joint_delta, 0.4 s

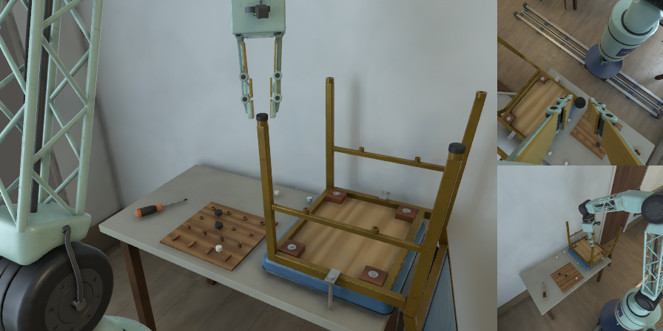R joints 43 17 105 -7 71 157, 426 -426 506, -23 7 -97, 31 95 0, 38. Torso joints 46. Base. Camera -447 -189 803, 87 -20 -44, -25 -97 -6

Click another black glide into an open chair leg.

R483503464516526466500 B500500500
